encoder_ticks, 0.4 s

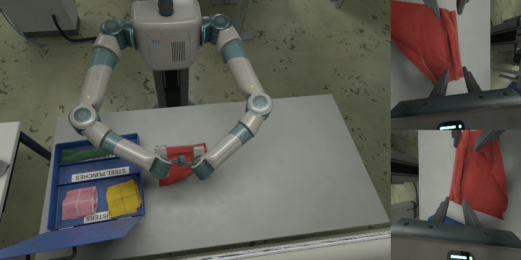R joints 87 18 -98 77 115 -97 -31, 557 -71 955, -52 0 -86, 86 0 -52, 41. L joints 86 18 -100 73 118 -99 -35, 557 88 945, -58 0 -82, -82 0 58, 43. Torso joints 747. Base. Camera 980 -5 2045, -45 8 -89, 11 99 4
3036,2252,935,2924,3360,946,1693,41,3032,2251,905,2879,3396,927,1647,43,747,0,0,2048

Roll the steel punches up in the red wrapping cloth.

3091,2338,928,3182,3203,1077,1852,43,3072,2291,898,3089,3289,1065,1797,50,747,0,0,2048
